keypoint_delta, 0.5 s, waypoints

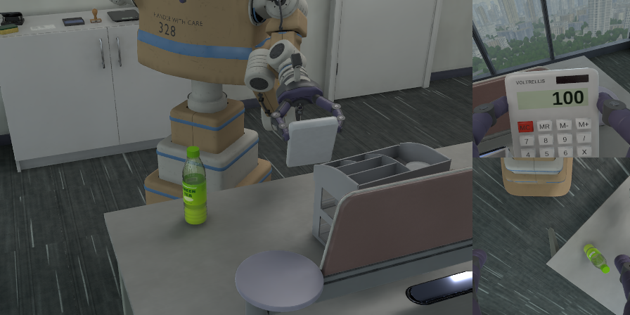R -194 312 1442, 5 100 -3, 86 -6 -51, 126, tips 0 -74 146, 0 74 147. L 142 463 982, 15 27 -95, -99 11 -12, 82, tips 0 52 146, 0 -47 146. Camera 785, 0 47 88, 100 0 0

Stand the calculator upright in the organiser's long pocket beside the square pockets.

R500500500 L549512555560426486523437517t500469496i500542490
